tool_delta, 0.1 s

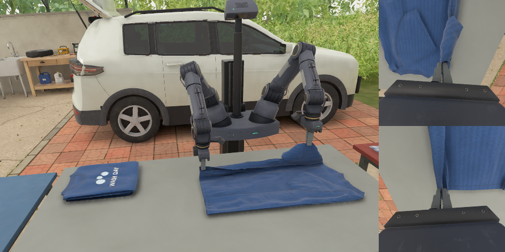R 32 674 1131, -1 99 14, 10 14 -99, 4. L 544 589 1168, 0 100 0, -10 0 100, 2. Base. Camera 747, -2 38 93, 100 5 0

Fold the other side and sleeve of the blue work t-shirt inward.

R500509500502500500502 L499474504500500500498 B500500500
